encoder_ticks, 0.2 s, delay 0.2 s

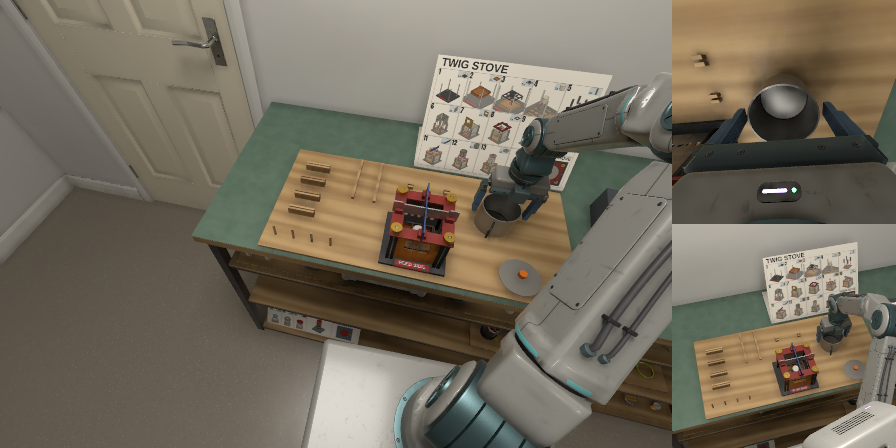R joints 34 41 26 101 -25 44 7, 564 -136 70, 0 0 -100, -5 -100 0, 110. Torso joints 528. Camera -5 164 710, 57 11 -81, 19 -98 0
2440,2515,2348,3198,1766,2545,2131,110,528

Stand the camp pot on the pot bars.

2437,2522,2343,3198,1763,2537,2133,103,528
